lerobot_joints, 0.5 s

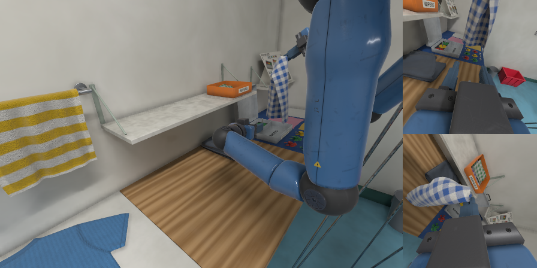R joints -11 24 139 10 -107 -84, 556 -89 1352, 77 31 -56, 57 5 82, 2. L joints 18 -14 110 80 -76 -77, 456 114 1104, 55 -82 -15, -83 -56 7, 49. Torso joints 836. Base. Camera -194 504 1408, 89 -22 -41, -27 -96 -6
{"right_j1.pos": -10.6, "right_j2.pos": 24.0, "right_j3.pos": 139.0, "right_j4.pos": 10.1, "right_j5.pos": -107.0, "right_j6.pos": -83.6, "right_grip.pos": 2, "left_j1.pos": 17.9, "left_j2.pos": -14.1, "left_j3.pos": 110.3, "left_j4.pos": 79.7, "left_j5.pos": -75.5, "left_j6.pos": -77.5, "left_grip.pos": 52, "t1.pos": 835.8, "forward.pos": 0.0, "left.pos": 0.0, "turn_left.pos": 0.0}

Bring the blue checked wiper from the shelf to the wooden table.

{"right_j1.pos": -10.5, "right_j2.pos": 23.9, "right_j3.pos": 138.9, "right_j4.pos": 10.1, "right_j5.pos": -106.9, "right_j6.pos": -83.6, "right_grip.pos": 0, "left_j1.pos": 3.6, "left_j2.pos": -12.0, "left_j3.pos": 103.8, "left_j4.pos": 84.8, "left_j5.pos": -66.1, "left_j6.pos": -79.3, "left_grip.pos": 49, "t1.pos": 835.8, "forward.pos": 0.0, "left.pos": 0.0, "turn_left.pos": 0.0}
